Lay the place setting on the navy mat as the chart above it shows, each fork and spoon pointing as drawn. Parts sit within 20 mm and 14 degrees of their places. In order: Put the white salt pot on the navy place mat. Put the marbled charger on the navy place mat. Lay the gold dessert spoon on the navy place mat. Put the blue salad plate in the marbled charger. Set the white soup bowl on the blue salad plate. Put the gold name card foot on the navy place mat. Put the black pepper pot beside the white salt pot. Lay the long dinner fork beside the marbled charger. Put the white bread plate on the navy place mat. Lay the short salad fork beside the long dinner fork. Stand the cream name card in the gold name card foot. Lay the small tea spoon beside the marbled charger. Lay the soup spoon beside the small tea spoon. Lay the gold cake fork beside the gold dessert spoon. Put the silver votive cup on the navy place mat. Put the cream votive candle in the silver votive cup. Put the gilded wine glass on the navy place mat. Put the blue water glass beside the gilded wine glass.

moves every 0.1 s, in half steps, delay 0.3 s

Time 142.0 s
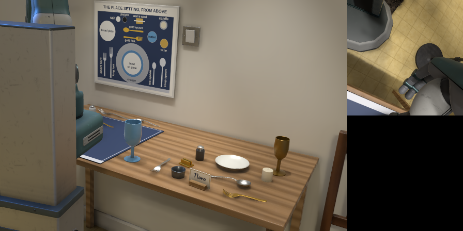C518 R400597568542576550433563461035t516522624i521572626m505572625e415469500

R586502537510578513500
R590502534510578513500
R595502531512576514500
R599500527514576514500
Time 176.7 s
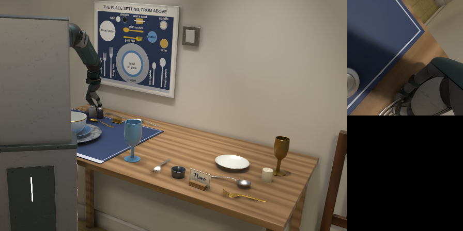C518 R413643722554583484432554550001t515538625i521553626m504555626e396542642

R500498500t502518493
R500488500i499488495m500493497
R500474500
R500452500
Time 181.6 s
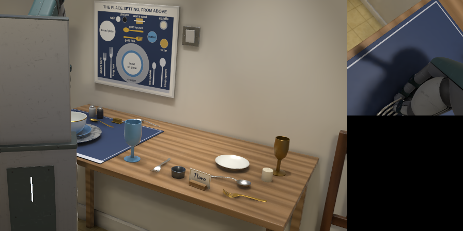C518 R372641669475580445533560573000t515540624i521552625m504553625e381505630

Rt500487500i500514500m500513500
Rt500491500i500510500m500509500
Rm500506500
Rm500506501
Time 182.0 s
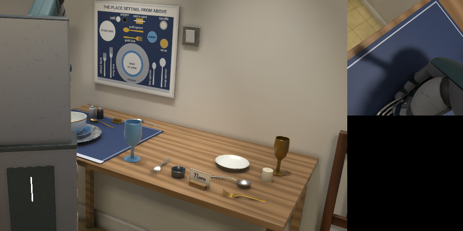C518 R372641669475580445533560573014t515533624i521561626m504562626e381505630

Rm501506501
Ri500502500m501507501
hold
Rm500507501
R500500502m500507502
R501494504m500508502
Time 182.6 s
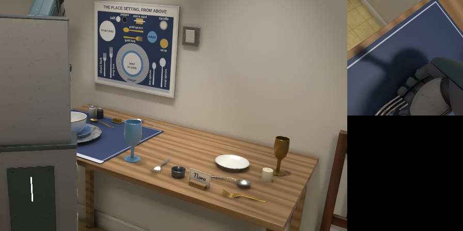C518 R372641668475580445533560573025t515526624i521568625m504565624e381505630

R505486511m500507502
R507466511500502500500i500499500
R505436507m500497500
R517412494500508500500m500495499
R542398475500522500500
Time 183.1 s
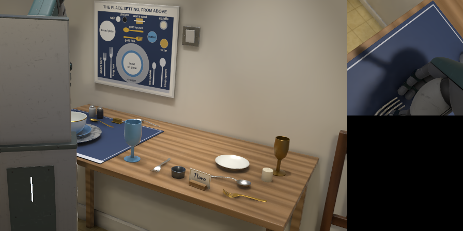C518 R373638670475580445533560573030t515526624i521568625m504573626e382504630

R572408457500538500500
R597438440498550500500
R608466431498558500500
R610486430498564500500
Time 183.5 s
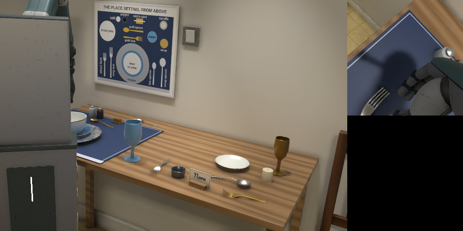C518 R379619667468580450542559569027t515526624i521567625m504569625e385492620

R608498429498564500500
R604502431498564500500
R599502434500564500500
R597502436500564500500
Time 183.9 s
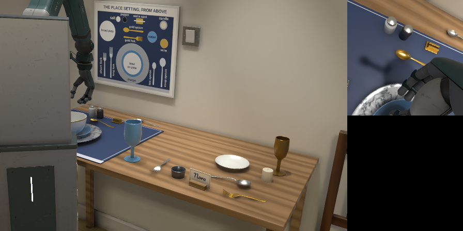C518 R402612653449580468567560543027t515526624i521567625m504568625e396481607

R595502436500566500500
R593502436500566500500
R593502436500568500500
R595502434500570500500
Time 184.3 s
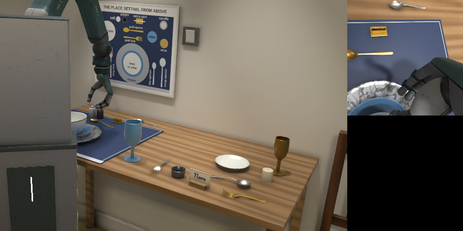C518 R425612638440580499580560501027t515526624i521567625m504568625e409478596

R598502432500570500500
R600502430500570500500
R604502429500574500500
R609502425500576500500
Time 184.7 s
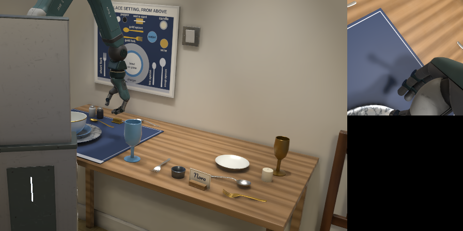C518 R444612627446580526573560466027t515526624i521567625m504568625e415477590

R611502426500574500500
R611502426500572500500
R613502426500570500500
R613502426500568500500
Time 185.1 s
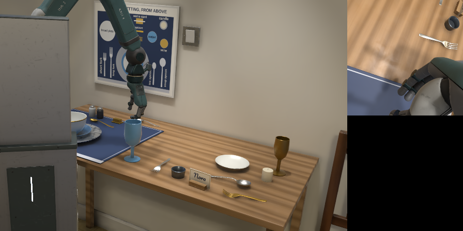C518 R470612610470580552539560430027t515526624i521567625m504568625e427480579

R612502428500566498500
R612502430500562498500
R612502428500558500500
R612502428500554500500
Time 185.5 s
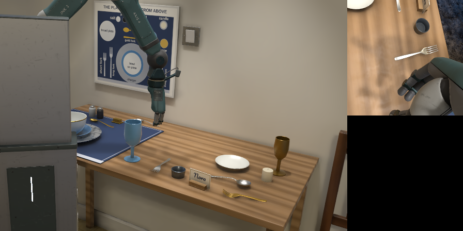C518 R492612597496580560505560420027t515526624i521567625m504568625e435483574

R612502430500552498500
R612502432500548498500
R612510434500544498500
R607524435500540498500
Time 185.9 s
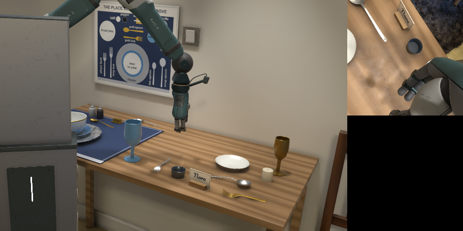C518 R518612581521580556471560425027t515526624i521567625m504568625e446492567

R592548444500536498500
R570578457500530498500
R546586472500520498500
R522572487
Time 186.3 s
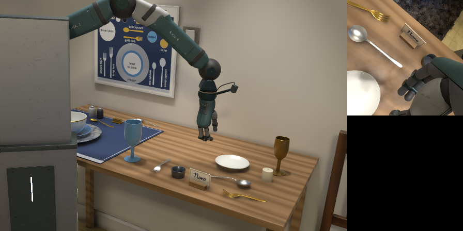C518 R542616566538580546449560438027t515526624i521567625m504568625e458507561

R506546497
R500520502
hold
hold
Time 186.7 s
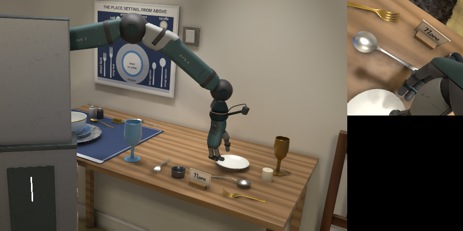C518 R551633561543580542442560445027t515526624i521567625m504568625e467527558

hold
R500516500
R500532500
R504540503
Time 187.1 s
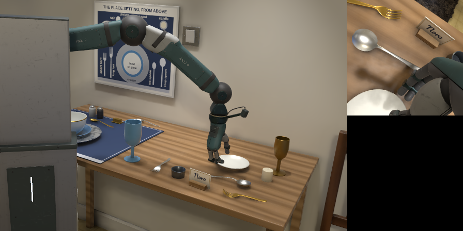C518 R551633561544580542442560445027t515526624i521567625m504568625e467527558

R507538507
R511524511500498500500
R511508511
R507504507
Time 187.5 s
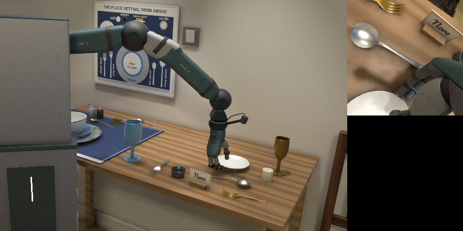C518 R552640561544580542442560445027t515526624i521567625m504568625e468532558

hold
hold
Rt500504500i500496500m500497501
R502506502
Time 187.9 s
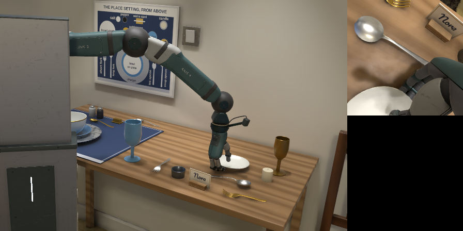C518 R553642563543580542443560444026t515526624i521567625m504567625e469537559

R502508502t500504500i500495500m500496500
Rt500504500i500495500m500496500
R500506500t500504500i500495500m500501500
R500506500t500504500i500495500
R500506500t500504500i500495500
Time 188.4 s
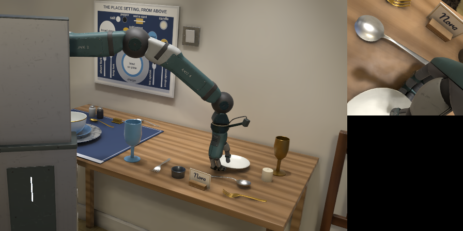C518 R553642563543580542443560444018t515530624i521563625m504562625e469537559

R500508502t500504500i500498500
Rt500504500i500501500
Rt500504500i500501500
Rt500504500
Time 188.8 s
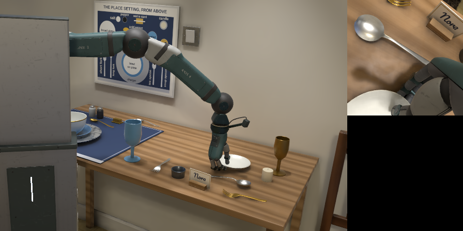C518 R553643563543580542443560444008t515535624i521558626m504559623e469538559

Rt500504500
Rt500504500
Rt500506498i500493498m500501501
Rt501515494i499487496m500498500
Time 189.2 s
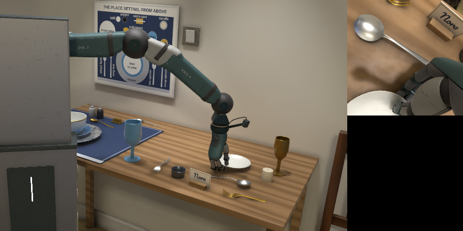C518 R553643563543580542443560444004t515539624i521558626m505559623e469538559

R500504500t503523489i499482493m500495499
R498494500t503525488i498482492m500495499
R496478497t503525488i498482492
R500450500i499481492m500495498
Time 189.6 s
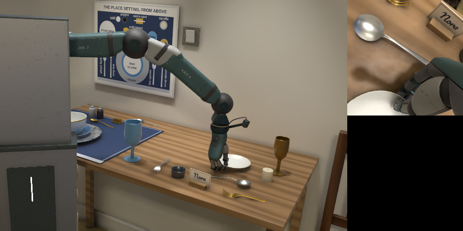C518 R553643563543580542443560444000t515543624i521556625m505557623e469538559

R501428504t505524488
R488406513500498500500i496484492m500493497
R471392522500494500500
R444406541500490500500
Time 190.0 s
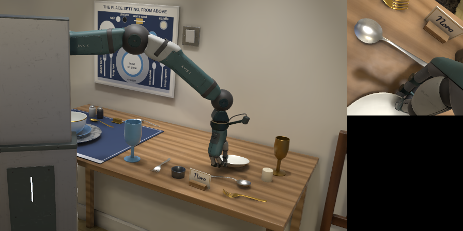C518 R553636563543580542443560444000t514544623i524553625m504558624e468530559

R422432558500488500500t508525487
R408462569500486502500
R401482576500484502500
R397494577500482502500
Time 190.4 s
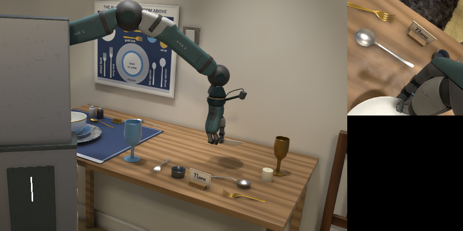C518 R544616570542580544446561442000t511543623i517554624m504557623e458508563

R397498575500480500500t510526487m500495497
R397498575500478500500
R399498576500478502500
R400500574500478502500
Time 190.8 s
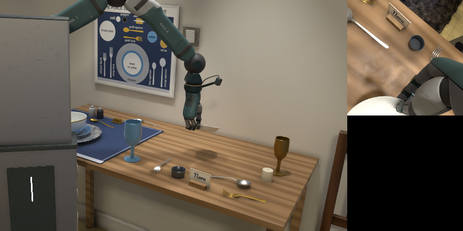C518 R526612584537580548452560436000t511543623i517554624m504556623e450497569

R400500574500476500500
R400500574500472500500
R401500576500472502500
R401500576500470502500
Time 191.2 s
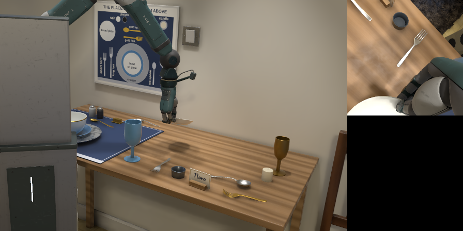C518 R500612603527580554464560429000t511543623i517554624m504556623e436486578

R401500576500468500500
R399498576500468500500
R401498576500468500500
R401500576500466500500t511526487m501495498
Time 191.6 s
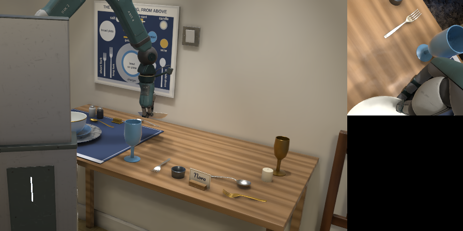C518 R481612617517580558478560423000t511543623i517554624m504556623e429482584

R403500576500464500500
R403498576500464500500
R401498578500464500500
R401500578500464500500
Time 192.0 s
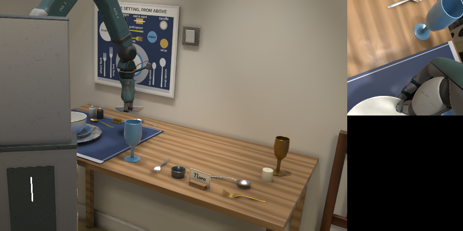C518 R455612636500580560500560420000t512543623i517554624m504556623e416479593

R403500578500464500500
R403498580500464500500
R401498580500466500500
R401500580500468500500
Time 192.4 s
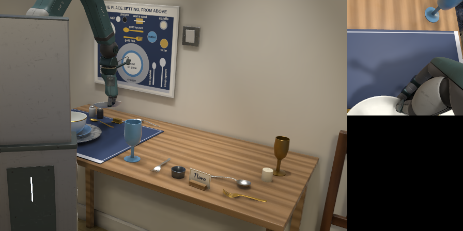C518 R436612650486580558519560422000t512543623i517554624m504556623e409480599

R401502580502468500500
R401508580502470500500
R405520576502472500500t512526487
R419550566500478500500
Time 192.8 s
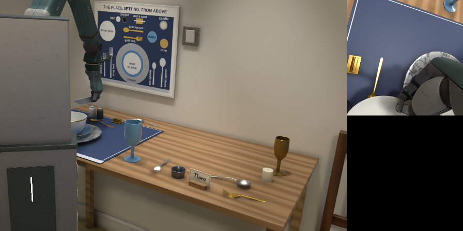C518 R413612666472580553537560429000t512543623i517554624m504556623e399482607

R437574552500484500500
R464574532502490500500
R488558513
R499532504
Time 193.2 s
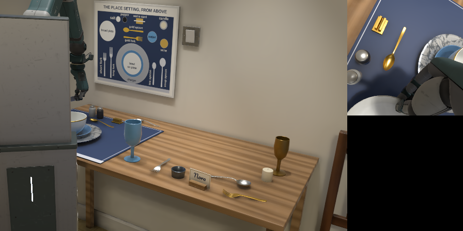C518 R393618682462580546551560438000t512543623i517554624m504556623e390490618

hold
hold
hold
R502516500
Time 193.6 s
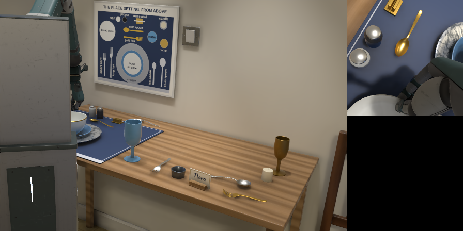C518 R388630686460580545553560441000t513543623i517554624m504556623e388499626

R504534499
R507544495
R507542493
R507534495
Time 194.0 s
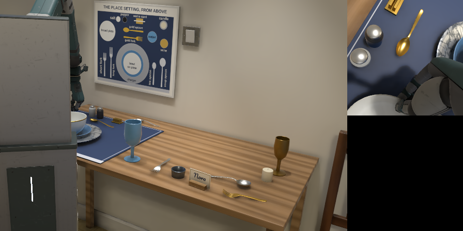C518 R388632686460580545553560441000t513543623i517554624m504556623e388500627

R504522497
R502510498i503482492
hold
R500500500
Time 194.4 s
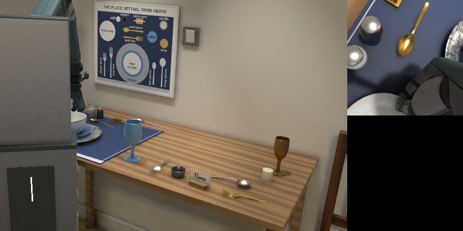C518 R389641685460580545553560441000t513544623i517555625m504556623e389505630

hold
Rt509519492i503484494m500496498
R500498500t503507498i501495498m500498499
Rt500499500i499501500m500501500
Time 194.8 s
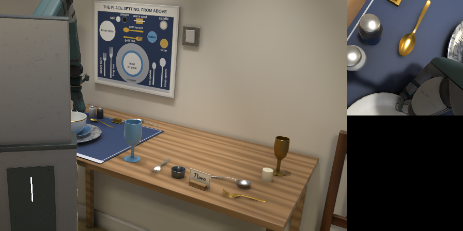C518 R389642684460580545553560441000t513544623i517555625m504556623e389506631

R500496500t500497500i498503500m500503500
R500496500t500495500i499505500m500505500
R500496500t501482500i500514500m500513501
R500496500t502484501i501511500m500509502
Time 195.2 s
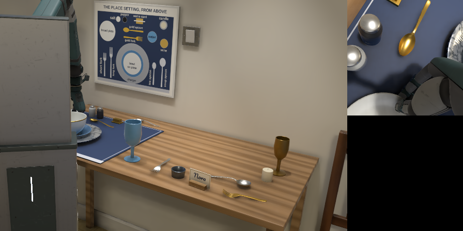C518 R389642684460580545553560441000t513543623i517556625m504557623e389506631

R500496500i503507500m500507502
R502498498m500505502
R507492493i503501500m500505501
R512480485500502500500i502500500
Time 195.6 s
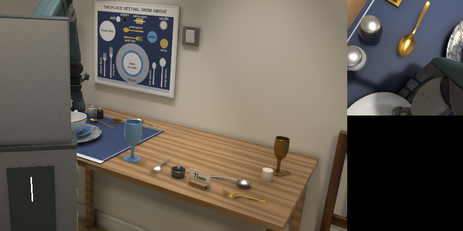C518 R389641684460580545553560441023t514529624i517567625m504566624e389506630

R510450487m500501500
R508420489500502500500m500498500
R521406466498506500500
R538404438498510500500
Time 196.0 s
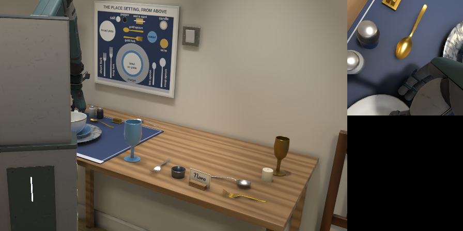C518 R391639683460580545553560440031t515525624i521569625m504571626e390503629

R552424412498514500500
R558450393496518501500
R560472383496520501500
R560486379496522501500
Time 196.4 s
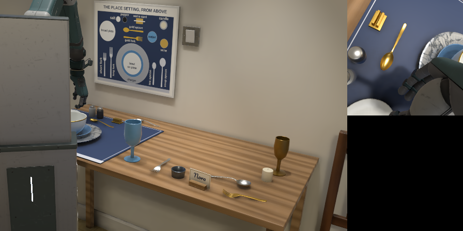C518 R396619675462580547550560438030t515524624i521569625m504569626e392488616

R561496377494524501500
R558500379494528503500
R555502386494530503500
R554502398496530503500
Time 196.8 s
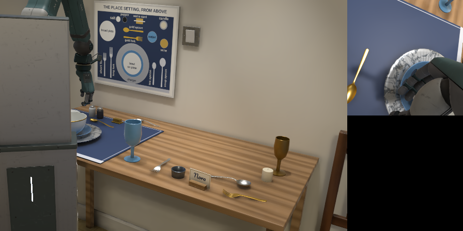C518 R409612651469581550540559430030t515524624i521569625m504569626e397477599

R555502416496532503500
R553502434496530503500
R542506459498522502500
R527510477498514502500
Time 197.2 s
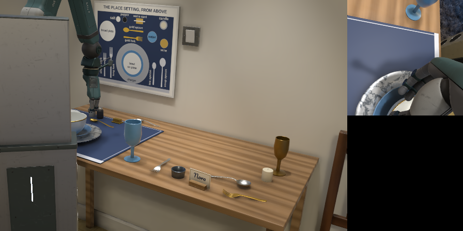C518 R422612626479582553523557421030t515524624i521569625m504569626e403472587

R513508492498508502500
hold
hold
hold
